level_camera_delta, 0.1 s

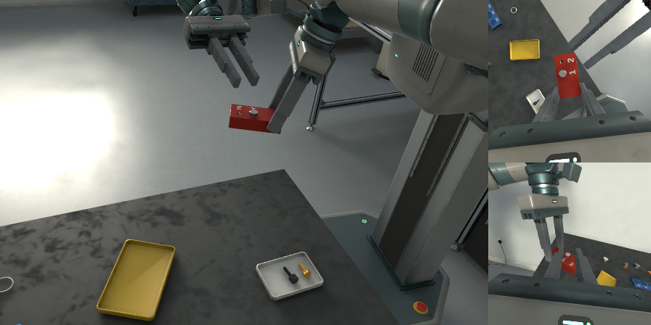R 40 393 759, 44 27 -86, -88 -6 -47, 28. L 104 451 721, -29 96 -2, 2 3 100, 50. Camera 1485, 6 62 78, 100 -10 0

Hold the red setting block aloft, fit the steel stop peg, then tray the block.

R497498508500500500500 L496501497501497501490
